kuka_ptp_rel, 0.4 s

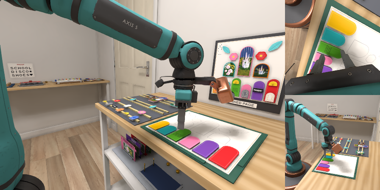R joints 58 -3 115 0 69 30, 347 -458 49, -1 0 -100, 100 5 -1, 51. Base. Camera -111 -457 249, 93 29 -23, 30 -95 1

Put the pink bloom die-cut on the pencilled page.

PTP_REL {A1 -5.13, A2 -1.34, A3 0.98, A4 -0.18, A5 0.46, A6 -11.02}
